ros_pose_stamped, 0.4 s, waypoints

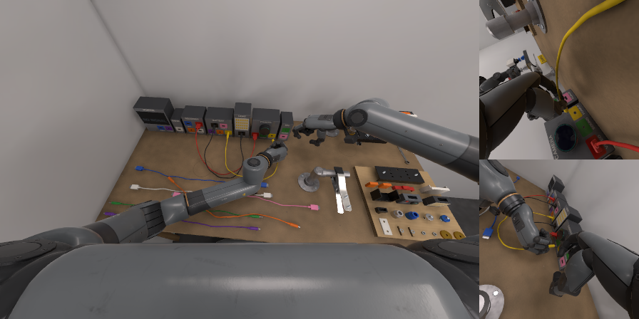R 517 -257 948, 1 7 -100, 59 81 6, 19, tips 17 22 107, 26 71 109, 6 44 75, -13 40 67. L 547 -149 879, 95 -1 -31, 4 99 10, 0, tips 27 -49 119, 25 -66 123, 6 -35 76, -12 -33 68. Base. Head 0 58. Camera 120 0 1442, 53 0 -85, 0 -100 0
right_pose: {position: {x: 0.5172, y: -0.2571, z: 0.9481}, orientation: {x: -0.310, y: -0.950, z: -0.035, w: 0.006}}
right_gripper: {position: 0.0188}
right_thumb: {thumb_x: 0.0172, thumb_y: 0.0220, thumb_z: 0.1072}
right_index: {index_x: 0.0262, index_y: 0.0710, index_z: 0.1087}
right_middle: {middle_x: 0.0056, middle_y: 0.0437, middle_z: 0.0746}
right_ring: {ring_x: -0.0131, ring_y: 0.0402, ring_z: 0.0666}
left_pose: {position: {x: 0.5471, y: -0.1494, z: 0.8792}, orientation: {x: 0.046, y: 0.808, z: 0.030, w: 0.587}}
left_gripper: {position: 0.0000}
left_thumb: {thumb_x: 0.0268, thumb_y: -0.0491, thumb_z: 0.1194}
left_index: {index_x: 0.0252, index_y: -0.0657, index_z: 0.1235}
left_middle: {middle_x: 0.0056, middle_y: -0.0348, middle_z: 0.0762}
left_ring: {ring_x: -0.0124, ring_y: -0.0332, ring_z: 0.0679}
base: {forward: 0.0000, left: 0.0000, turn_left: 0.000}
head: {pan: -0.001, tilt: 1.014}

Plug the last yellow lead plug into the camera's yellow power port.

right_pose: {position: {x: 0.5172, y: -0.2575, z: 0.9478}, orientation: {x: -0.310, y: -0.950, z: -0.036, w: 0.006}}
right_gripper: {position: 0.0192}
right_thumb: {thumb_x: 0.0171, thumb_y: 0.0220, thumb_z: 0.1072}
right_index: {index_x: 0.0266, index_y: 0.0714, index_z: 0.1087}
right_middle: {middle_x: 0.0056, middle_y: 0.0437, middle_z: 0.0747}
right_ring: {ring_x: -0.0133, ring_y: 0.0398, ring_z: 0.0659}
left_pose: {position: {x: 0.5692, y: -0.1441, z: 0.8632}, orientation: {x: 0.051, y: 0.811, z: 0.038, w: 0.582}}
left_thumb: {thumb_x: 0.0282, thumb_y: -0.0649, thumb_z: 0.1105}
left_index: {index_x: 0.0238, index_y: -0.0532, index_z: 0.1195}
left_middle: {middle_x: 0.0056, middle_y: -0.0355, middle_z: 0.0758}
left_ring: {ring_x: -0.0126, ring_y: -0.0334, ring_z: 0.0671}
base: {forward: 0.0000, left: 0.0000, turn_left: -0.001}
